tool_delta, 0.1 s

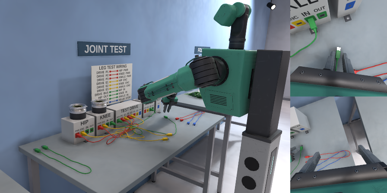R 430 244 1840, -27 93 27, 70 0 72, 110. L 179 478 1644, -16 93 34, 92 1 40, 22. Camera 537, 1 22 97, 100 -4 0

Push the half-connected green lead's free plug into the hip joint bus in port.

R500500500 L499500502500500499500
